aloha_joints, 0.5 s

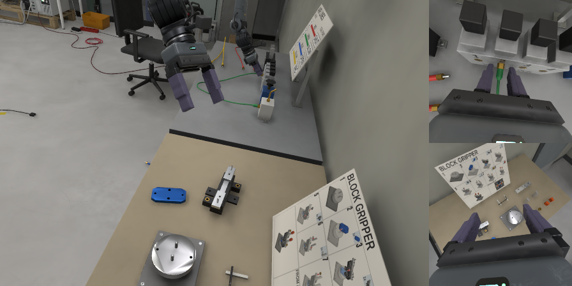R joints 9 113 -39 133 -26 -39 -56, 414 -508 1240, 64 -31 -70, -26 -95 18, 94. L joints 35 72 -120 85 31 -23 -77, 300 552 883, 60 16 -78, 25 -97 0, 32. Torso joints 665. Base. Camera 625 -1010 1556, -25 75 -62, 90 41 13
[0.607, 1.251, -2.091, 1.476, 0.548, -0.396, -1.336, 0.35, 0.163, 1.973, -0.685, 2.326, -0.447, -0.676, -0.985, 1.00, 0.665, 0.000, 0.000, 0.000]

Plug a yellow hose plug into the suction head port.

[0.608, 1.321, -2.098, 1.570, 0.574, -0.407, -1.388, 0.35, 0.163, 1.973, -0.686, 2.326, -0.447, -0.677, -0.985, 1.00, 0.665, 0.000, 0.000, 0.000]
